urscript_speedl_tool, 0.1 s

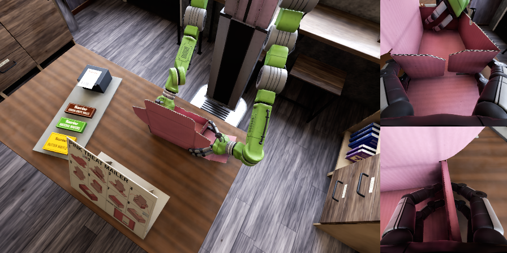R -140 855 443, -41 64 -65, -85 0 53, 7, tips 18 -9 142, 18 14 145, -18 17 143, -18 -5 140. L 73 854 378, -78 42 47, 51 0 86, 126, tips 18 88 137, 18 -81 141, -18 -78 143, -18 76 144. Base. Camera 880, 3 89 46, 100 -3 0

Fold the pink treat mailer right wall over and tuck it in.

speedl(in_tool([0.000, 0.000, 0.000, 0.00, 0.00, 0.00]), a=5) # right
rq_move(255) # right
set_thumb([0.000, 0.000, 0.000]) # right
set_index([0.000, 0.000, 0.000]) # right
set_middle([0.000, 0.000, 0.000]) # right
set_ring([0.000, 0.000, 0.000]) # right
speedl(in_tool([0.000, 0.000, 0.000, 0.00, 0.00, 0.00]), a=5) # left
rq_move(0) # left
set_thumb([0.000, 0.000, 0.000]) # left
set_index([0.000, 0.000, 0.000]) # left
set_middle([0.000, 0.000, 0.000]) # left
set_ring([0.000, 0.000, 0.000]) # left
set_base([0.000, 0.000, 0.00])
